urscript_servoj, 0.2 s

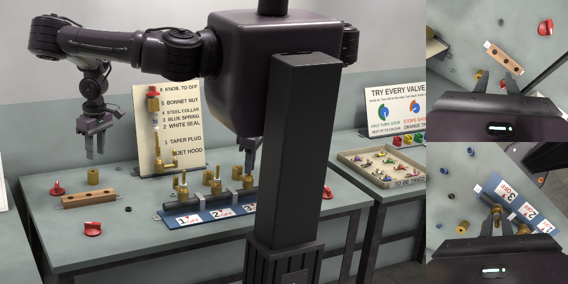R joints 84 31 -119 128 -67 -24 140, 264 -105 119, 0 0 -100, -70 72 0, 18. L joints 99 61 -122 103 -65 -1 -16, 442 327 155, 0 0 -100, -55 83 0, 37. Torso joints 845. Base. Camera -1121 741 896, 82 -42 -40, -43 -90 6
servoj([1.4671, 0.5349, -2.0811, 2.2382, -1.1650, -0.4140, 2.4407]) # right
rq_move(214) # right
servoj([1.7280, 1.0727, -2.1350, 1.7958, -1.1336, -0.0208, -0.2855]) # left
rq_move(170) # left
set_torso([0.845])
set_base([0.000, 0.000, 0.0000])

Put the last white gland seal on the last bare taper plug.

servoj([1.4418, 0.5306, -2.0955, 2.2089, -1.1424, -0.4349, 2.4127]) # right
rq_move(221) # right
